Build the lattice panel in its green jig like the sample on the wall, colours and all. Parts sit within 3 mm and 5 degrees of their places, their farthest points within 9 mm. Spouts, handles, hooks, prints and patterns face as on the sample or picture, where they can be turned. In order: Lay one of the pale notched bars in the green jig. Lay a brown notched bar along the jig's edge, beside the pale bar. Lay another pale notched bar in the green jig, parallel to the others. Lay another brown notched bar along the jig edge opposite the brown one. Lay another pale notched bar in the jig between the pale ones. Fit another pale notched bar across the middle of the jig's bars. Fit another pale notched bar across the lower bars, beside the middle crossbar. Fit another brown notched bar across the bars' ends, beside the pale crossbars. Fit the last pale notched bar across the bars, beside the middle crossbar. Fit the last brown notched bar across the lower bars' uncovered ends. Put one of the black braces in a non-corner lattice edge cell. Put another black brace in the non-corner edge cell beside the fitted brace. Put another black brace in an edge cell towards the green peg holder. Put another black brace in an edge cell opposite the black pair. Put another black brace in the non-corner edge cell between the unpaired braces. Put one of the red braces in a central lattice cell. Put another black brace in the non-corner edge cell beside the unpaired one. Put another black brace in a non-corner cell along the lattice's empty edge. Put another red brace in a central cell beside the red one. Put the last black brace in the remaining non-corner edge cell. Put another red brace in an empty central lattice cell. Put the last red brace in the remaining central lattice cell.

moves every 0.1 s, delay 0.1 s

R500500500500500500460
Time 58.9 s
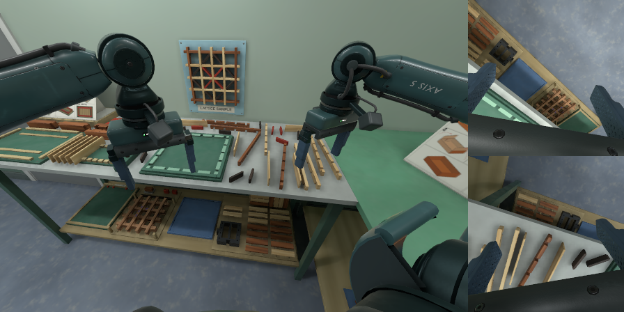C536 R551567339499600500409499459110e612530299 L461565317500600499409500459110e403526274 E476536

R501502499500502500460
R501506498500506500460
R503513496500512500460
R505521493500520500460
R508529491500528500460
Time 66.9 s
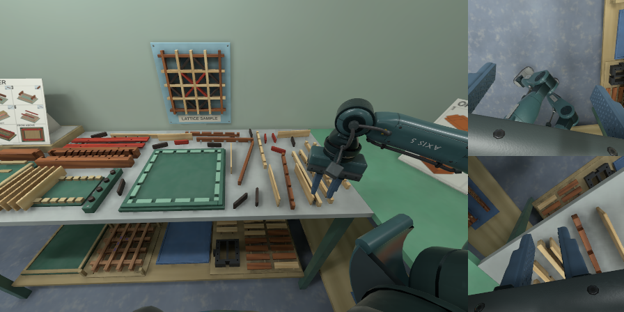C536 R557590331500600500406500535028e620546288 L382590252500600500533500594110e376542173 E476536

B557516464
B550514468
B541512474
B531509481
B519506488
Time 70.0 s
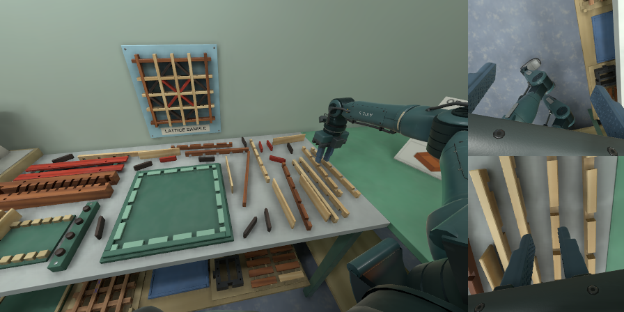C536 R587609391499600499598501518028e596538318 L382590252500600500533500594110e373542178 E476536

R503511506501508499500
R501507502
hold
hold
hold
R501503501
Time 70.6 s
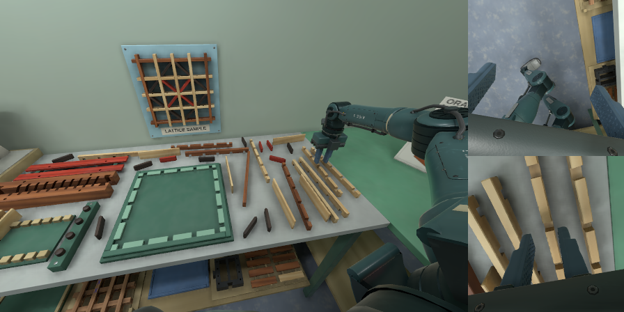C536 R588613393500600500599500511028e594540320 L382590252500600500533500594110e373542178 E476536

R502507502
R502514502500499501500
R502518502
R501519502
R500515501
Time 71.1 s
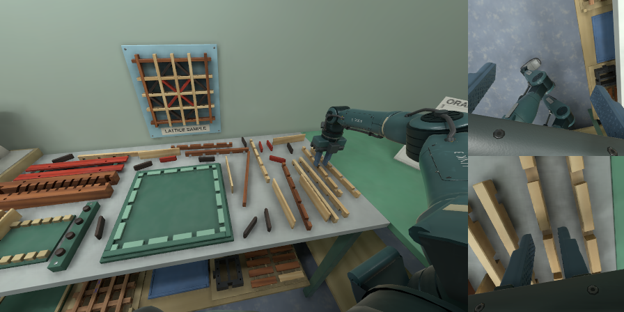C536 R589618393500600500599500512028e592542321 L382590252500600500533500594110e373542178 E476536

R500510500
R500505500501500500472
hold
hold
hold
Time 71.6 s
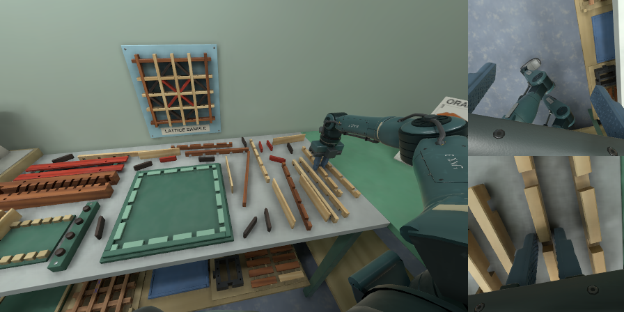C536 R589622394499600501599500512012e591544321 L382590252500600500533500594110e373542178 E476536

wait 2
R500499500
R500495500
R500488499
R500476500e503487497
R499468499
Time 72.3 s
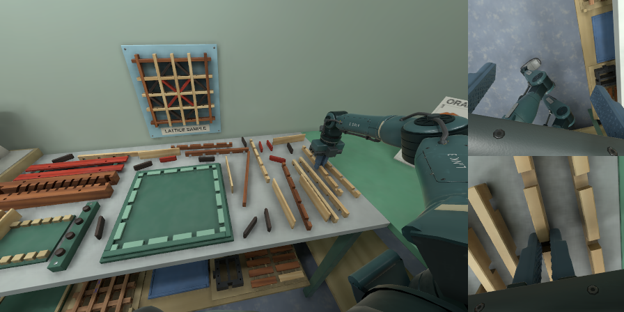C536 R589620394500600501599500512012e592543321 L382590252500600500533500594110e373542178 E476536

R492468497500497500500
R484476492499494500500
R470486487499490500500
R456494481500485500500
R444498476500481500500
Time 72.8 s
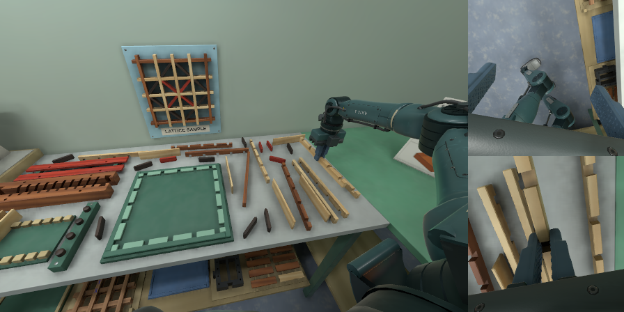C536 R582608391499600501598500520012e596537318 L382591252500600500533500594110e373542178 E476536

R437499473500479500500e498494501
R434499472500478500500e492491505
R434500471499478500500
R434499471499478501500
R434500471499477501500
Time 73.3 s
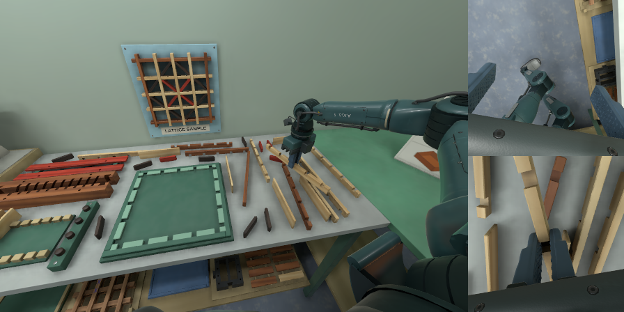C536 R550606378500600501584499554012e595533319 L382590252500600500533500594110e373542178 E476536

R435499472500477500500
R435499472500478500500e467492518
R435499473500478500500e462492518
R435500473500478500500e456494518
R435500472500478500500e453497516
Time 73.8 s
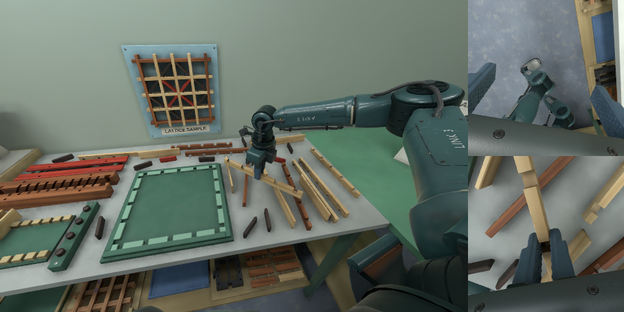C536 R516606363500600501556500583012e579530327 L382590252500600500533500594110e373542178 E476536

R434499473500478501500e451496513
R435499473500478501500
R435499473500477500500
R435500473500477500500
R435499474500478500500
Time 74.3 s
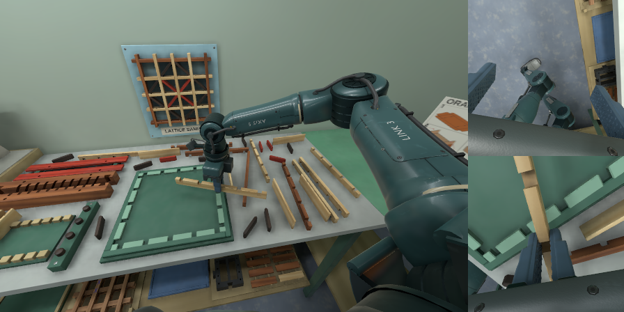C536 R482606349500600500519500598012e553529334 L382590252500600500533500594110e373542178 E476536

R441499476500481500500
R449499479500483500500
R464500485500488501500
R478500491500492501500
R490500497
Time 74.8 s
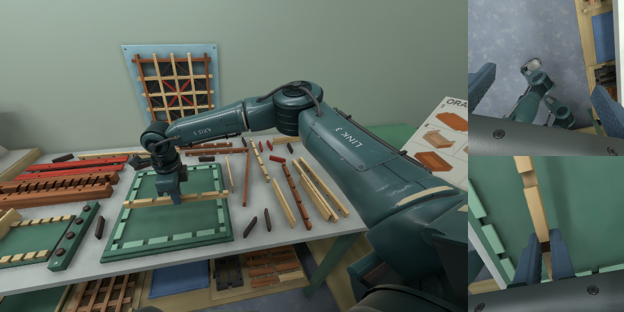C536 R454606337500600500486500599012e527532331 L382590252500600500533500594110e373542178 E476536

hold
hold
hold
hold
R499503499
R497508498e496502499
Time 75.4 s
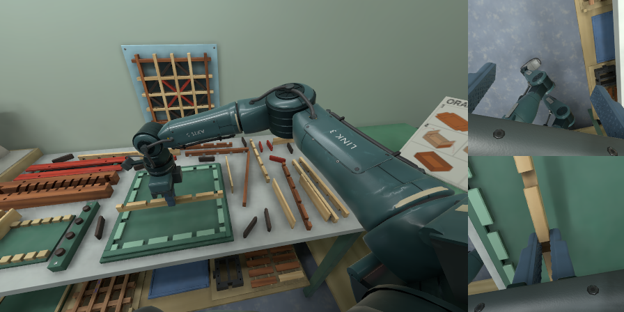C536 R451606336499600500483500599012e525533331 L382590252500600500533500594110e373542178 E476536

R496517497e493504498
R496523497e494511499
R498524498e495512499
R499520499500500501500e497511500
R500515500
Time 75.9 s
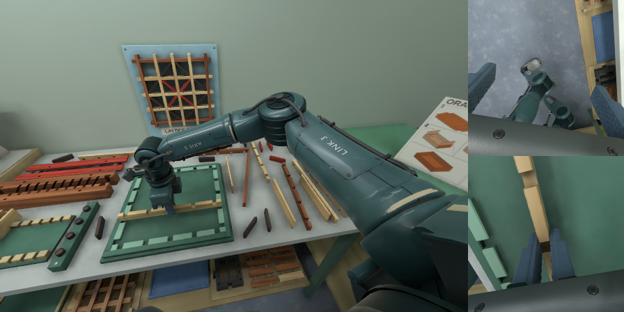C536 R449615335499600500484500599012e522536330 L382590252500600500533500594110e373542178 E476536

R501510501
R501508500
R502506500
hold
hold
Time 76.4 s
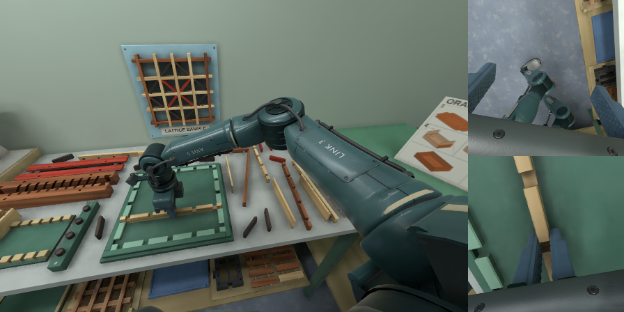C536 R449619335497600500484500599012e522539330 L382590252500600500533500594110e373542178 E476536

R501501500500500499514
R500500500500500500500
hold
R499498500
R500494500
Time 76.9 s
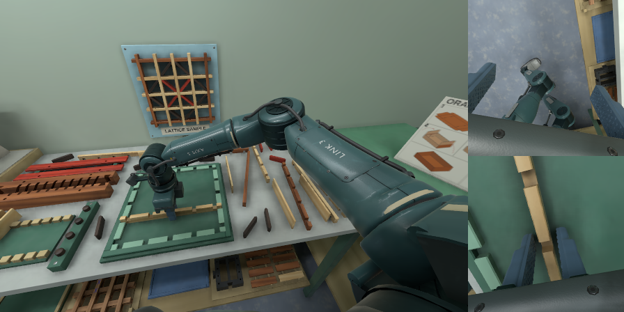C536 R449619335497600500484500599026e522539330 L382590252500600500533500594110e373542178 E476536

R500489500
R502480500500501500500
R505475501500502500503
R516477503500507500500
R528486506500513500500
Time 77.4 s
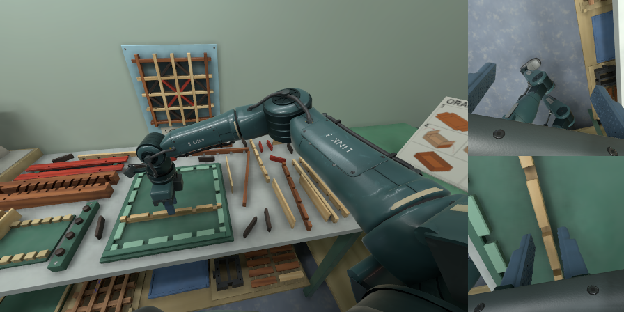C536 R451611335497600500486499599029e524535331 L382590252500600500533500594110e373542178 E476536

R544494509499521500500
R556498512499527500500
R564500513499531500500
R567500513499532499500e562490498
R568500513499532499500
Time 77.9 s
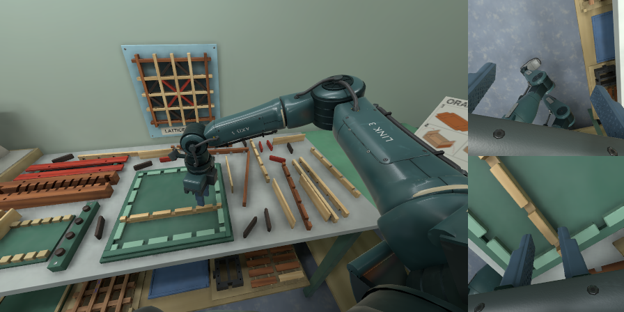C536 R477608341497600500529501596029e547530334 L382590252500600500533500594110e373542178 E476536

R567500513499532499500
R567500514499532500500
R567500514500532500500
R567500514500532499500e555504476
R566500514499532499500e550505473
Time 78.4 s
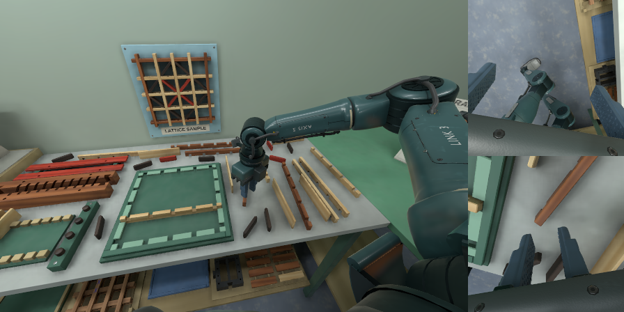C536 R516608349498600501580501560029e585530324 L382590252500600500533500594110e373542178 E476536

R565501514499532500500
R564501514500532500500
R558501513500528499500e535517471
R548502511500523499500
R533509507500516499500
